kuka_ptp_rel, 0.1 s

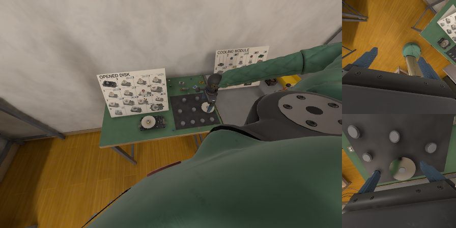R joints 74 90 -114 126 -116 59 -24, 431 -522 73, 0 1 -100, 92 -39 0, 110. L joints 159 77 -134 118 113 -106 38, 547 498 643, 0 0 -100, 0 -100 0, 110. Torso joints 871. Base. Head -32 58. Camera 116 -37 771, 45 -28 -85, -52 -85 0

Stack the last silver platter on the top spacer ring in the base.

R: PTP_REL {A1 -0.83, A2 -0.16, A3 -0.37, A4 -1.10, A5 -0.31, A6 -1.34, A7 -0.51}
R: GRIP(110.0)
